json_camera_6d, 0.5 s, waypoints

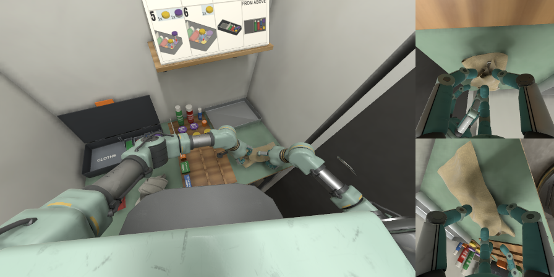R 306 94 760, -16 14 98, -70 68 -21, 54, tips 0 -35 147, 30 17 146, -30 18 146. L 188 89 758, 49 40 77, -61 -47 63, 32, tips 0 24 147, 21 -12 147, -20 -12 147. Base. Head -5 55. Camera 1532, 0 -57 -82
{"right": {"position": [0.306, 0.094, 0.760], "rotation": [0.698, 0.716, 0.011, -0.699, 0.684, -0.209], "gripper": 0.054, "thumb": [0.000, -0.035, 0.147], "index": [0.030, 0.017, 0.146], "middle": [-0.030, 0.018, 0.146]}, "left": {"position": [0.188, 0.089, 0.758], "rotation": [-0.621, 0.784, -0.015, -0.612, -0.473, 0.634], "gripper": 0.032, "thumb": [0.000, 0.024, 0.147], "index": [0.021, -0.012, 0.147], "middle": [-0.020, -0.012, 0.147]}, "base": [0.000, 0.000, 0.000], "head": [-0.087, 0.959]}

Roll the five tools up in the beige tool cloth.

{"right": {"position": [0.299, 0.094, 0.780], "rotation": [0.697, 0.717, 0.011, -0.699, 0.684, -0.208], "gripper": 0.054, "thumb": [0.000, -0.035, 0.147], "index": [0.031, 0.018, 0.146], "middle": [-0.030, 0.018, 0.146]}, "left": {"position": [0.188, 0.089, 0.758], "rotation": [-0.621, 0.784, -0.015, -0.612, -0.473, 0.634], "gripper": 0.032, "thumb": [0.000, 0.024, 0.147], "index": [0.020, -0.012, 0.147], "middle": [-0.020, -0.012, 0.147]}, "base": [0.000, 0.000, 0.001], "head": [-0.088, 0.958]}
